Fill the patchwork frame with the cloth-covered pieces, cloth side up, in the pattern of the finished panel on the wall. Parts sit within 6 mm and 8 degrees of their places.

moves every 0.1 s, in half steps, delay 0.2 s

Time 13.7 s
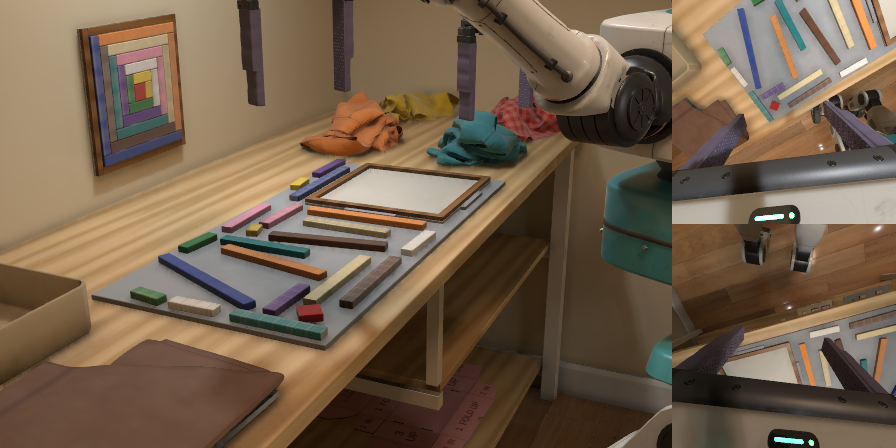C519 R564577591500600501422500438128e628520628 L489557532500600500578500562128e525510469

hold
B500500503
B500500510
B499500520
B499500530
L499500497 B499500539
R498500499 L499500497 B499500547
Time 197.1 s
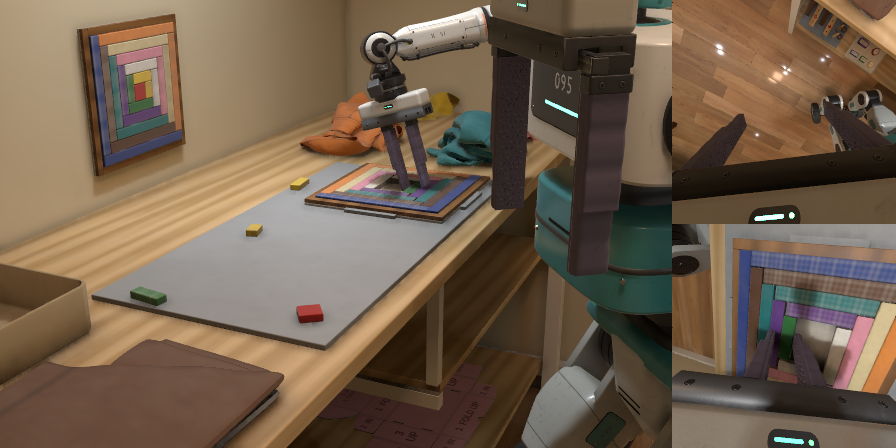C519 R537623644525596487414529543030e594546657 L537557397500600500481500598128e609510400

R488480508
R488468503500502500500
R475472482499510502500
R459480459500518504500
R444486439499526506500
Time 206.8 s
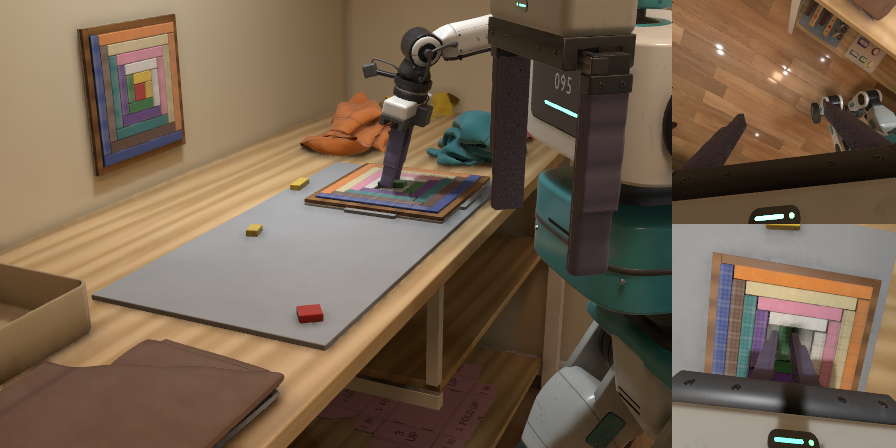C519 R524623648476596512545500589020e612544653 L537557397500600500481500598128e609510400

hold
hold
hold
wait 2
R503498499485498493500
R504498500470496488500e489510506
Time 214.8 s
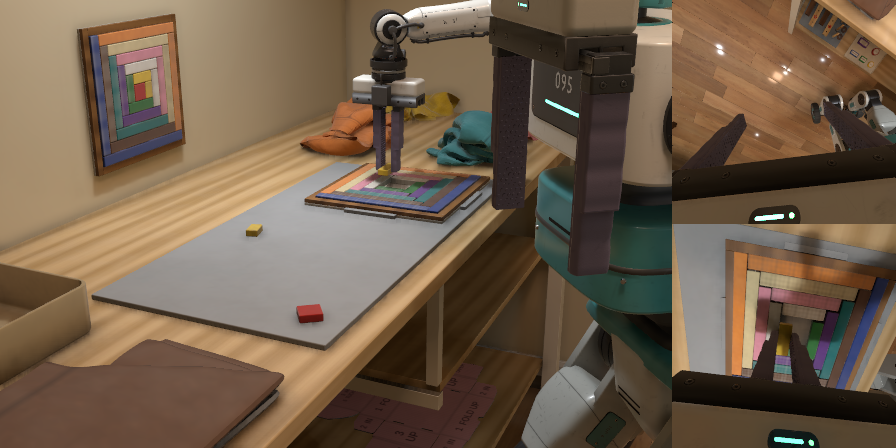C519 R526617652499600501590501456020e599543656 L537557397500600500481500598128e609510400

hold
hold
R500516500486500507500
R500530500474500512500
R502522505482500510500
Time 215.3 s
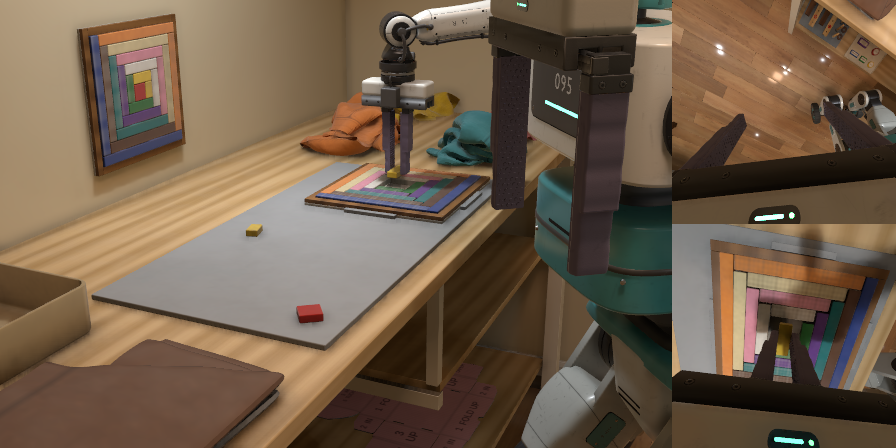C519 R528618651499600498589500455020e603543655 L537557397500600500481500598128e609510400

R503510508497500503500
R500510504514500493500
R499516502526500488510
R498514499519500491500
R499508497
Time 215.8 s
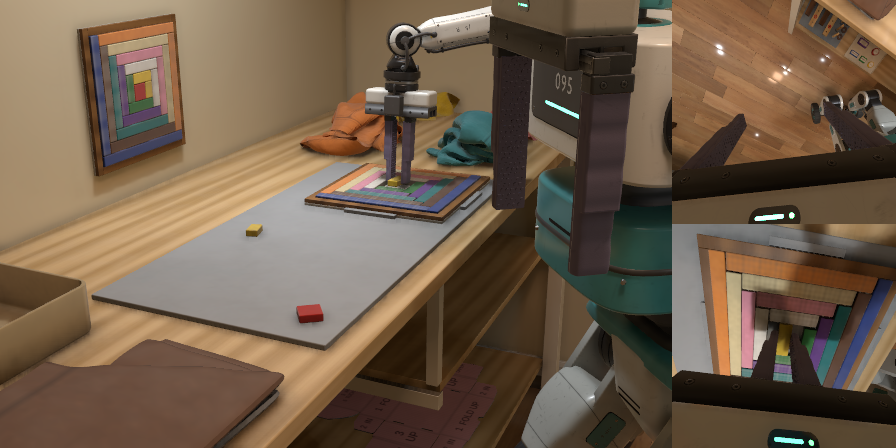C519 R529623652497600495589500455020e606544654 L537557396500600500481500598128e609510400

hold
hold
hold
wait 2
R500498500504500506500
R500496500507500514500
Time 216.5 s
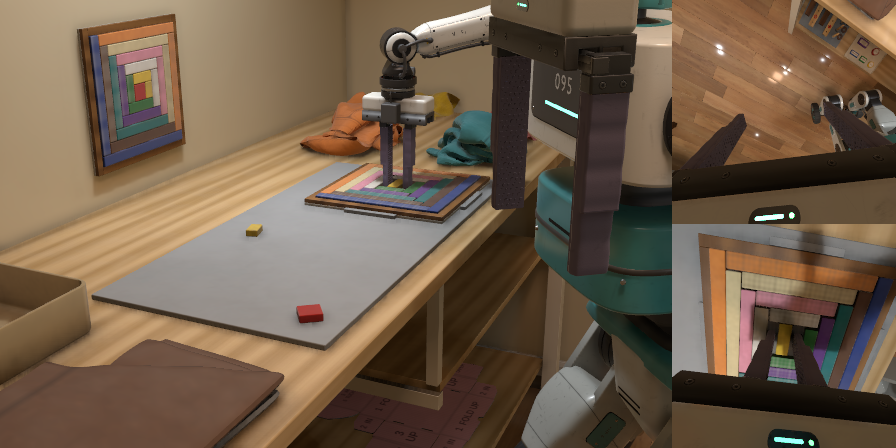C519 R529625652499600500589501455030e603543655 L537557397500600500481500598128e609510400

R501496498508500517500
R500496500510500518500
R499498502510500518500
R499496502508500517500e535502485
R499496502508500517500
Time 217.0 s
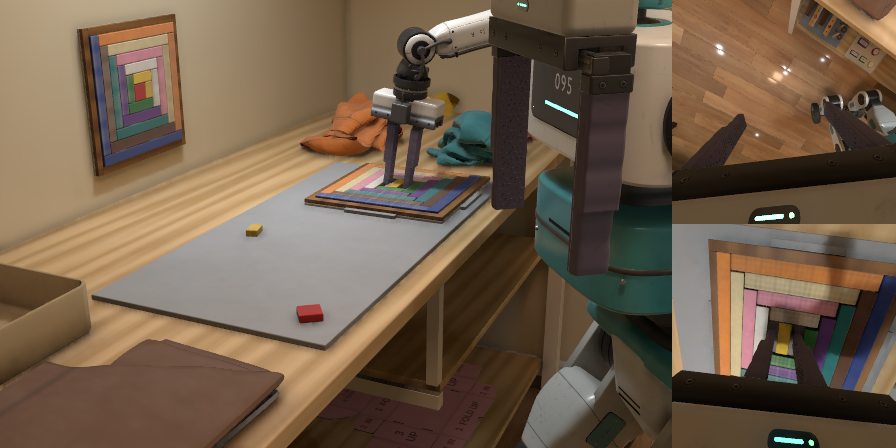C519 R528624652486599507588516456030e610541653 L537557397500600500481500598128e609510400

R497496503508500517500
R486498507
R474500512501500503500
R474502512
R483500508
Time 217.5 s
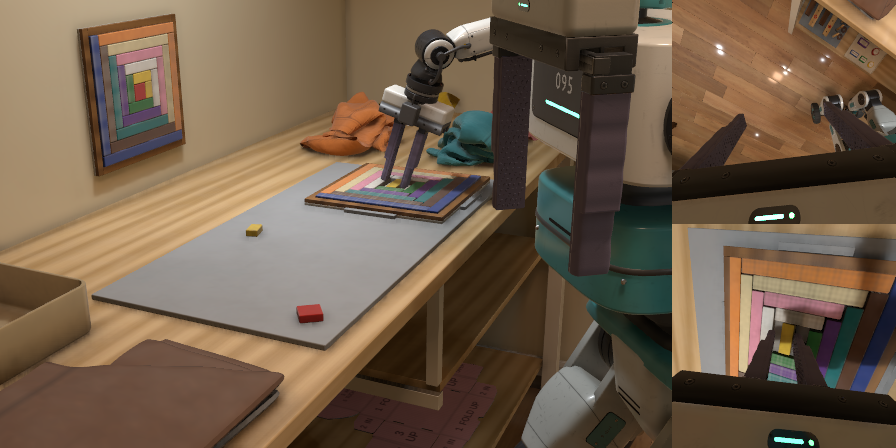C519 R526623653474596513585529457030e618542649 L537557397500600500481500598128e609510400

R492498503
hold
hold
R503498499
R509494495
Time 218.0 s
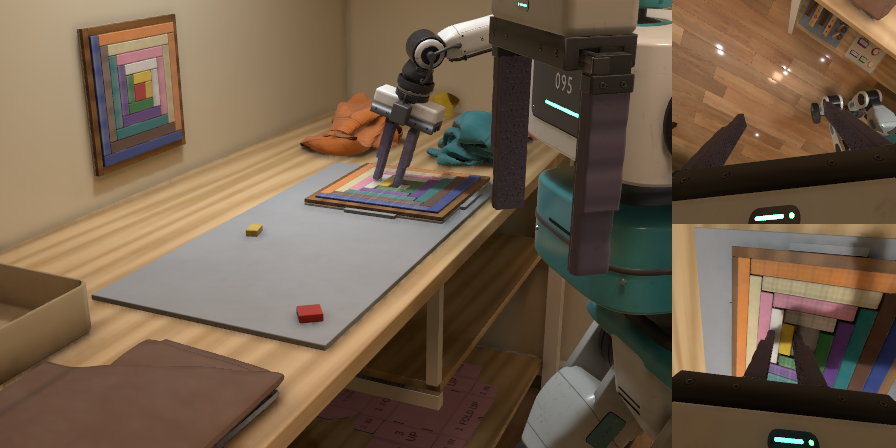C519 R523623654474596513585529457030e614542651 L537557397500600500481500598128e609510400

R511480494
R508468493e514500493
R488472479499498497500e488508508
R463482461498494495500
R440488444497492492500
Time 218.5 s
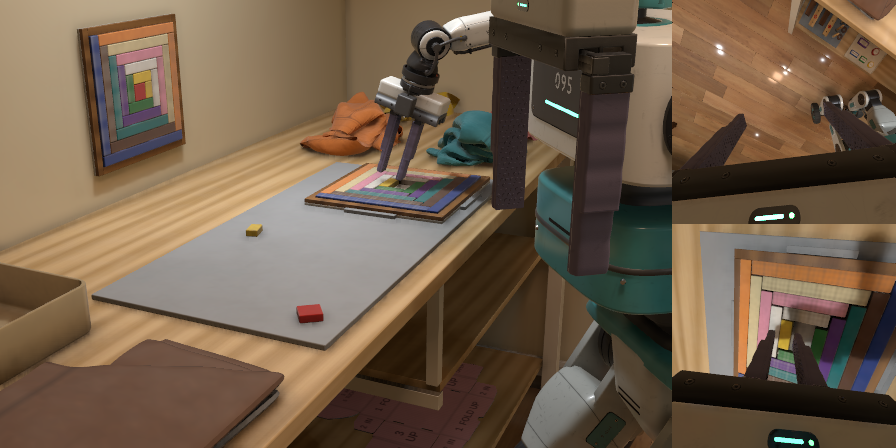C519 R525618653474596513585529457030e617542650 L537557397500600500481500598128e609510400

R428490432496492489500
R422492427496492489500
R421496428495490491500
R421498428495490491500
R422498427495490491500
